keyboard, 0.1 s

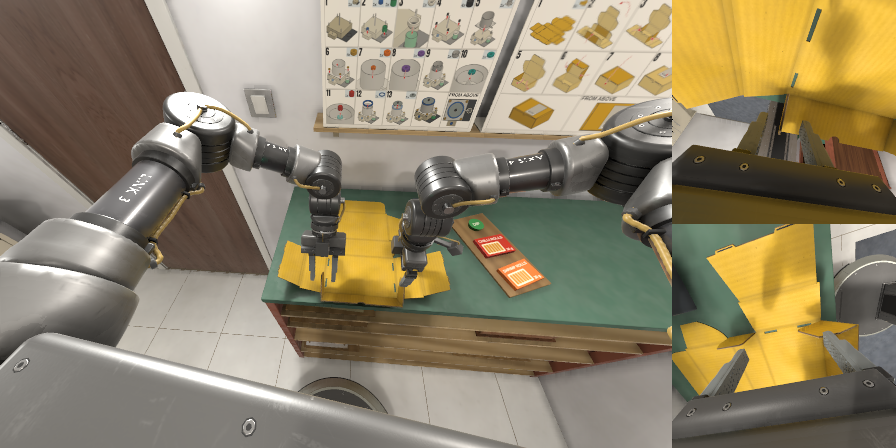R 179 530 315, 2 99 11, -9 11 -99, 104. L -35 551 288, -4 85 -53, 100 0 -8, 45. Base. Camera 626, 0 76 65, 100 0 0

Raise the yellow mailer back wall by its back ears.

L> d2 r5 w24 i4
